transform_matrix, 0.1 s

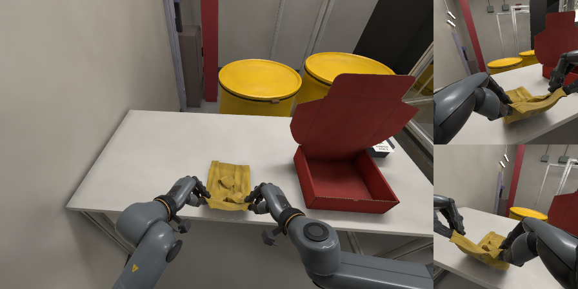R 414 -55 145, 24 51 -83, 96 2 29, 0, tips 16 34 125, 24 49 124, 6 51 125, -13 48 121. L 414 79 143, 24 -50 -83, -96 -3 -27, 0, tips 15 -36 125, 24 -50 125, 6 -51 126, -13 -47 121. Base. Head 7 46. Camera 130 10 668, 69 8 -72, 12 -99 0
right matrix: -0.164 0.958 0.236 0.414 0.861 0.023 0.508 -0.055 0.481 0.287 -0.829 0.145; gripper: 0.000; thumb: 0.016 0.034 0.125; index: 0.024 0.049 0.124; middle: 0.006 0.051 0.125; ring: -0.013 0.048 0.121
left matrix: -0.107 -0.964 0.244 0.414 -0.864 -0.031 -0.503 0.079 0.492 -0.265 -0.829 0.143; gripper: 0.000; thumb: 0.015 -0.036 0.125; index: 0.024 -0.050 0.125; middle: 0.006 -0.051 0.126; ring: -0.013 -0.047 0.121
base: 0.000 0.000 0.000
head: 0.119 0.800

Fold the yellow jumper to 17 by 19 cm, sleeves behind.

right matrix: -0.160 0.960 0.229 0.416 0.862 0.023 0.507 -0.055 0.482 0.278 -0.831 0.145; thumb: 0.019 0.056 0.118; index: 0.023 0.040 0.120; middle: 0.006 0.045 0.123; ring: -0.012 0.049 0.121
left matrix: -0.105 -0.965 0.240 0.415 -0.866 -0.030 -0.499 0.079 0.489 -0.260 -0.832 0.144; thumb: 0.018 -0.057 0.118; index: 0.023 -0.040 0.121; middle: 0.006 -0.045 0.122; ring: -0.012 -0.048 0.121
